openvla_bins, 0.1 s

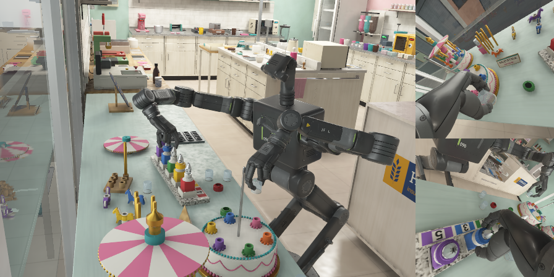R -171 33 1657, -4 94 34, 91 18 -38, 49, tips 15 15 124, 24 78 125, 6 79 125, -10 40 66, -22 39 59. L 157 144 1252, -4 94 34, 78 -18 60, 26, tips 15 -26 124, 24 -67 125, 6 -68 125, -10 -43 56, -22 -41 51. Base. Camera 724, 5 -94 -35

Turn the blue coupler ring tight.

129 128 128 129 108 120 130 128 128 128 128 128 128 128 128 128 128 128 128 128 128 128 128 128 128 128 128 128 31 128 128 128 128 128 128 128 128 128 128 128 128 128 128 128 128 128 128
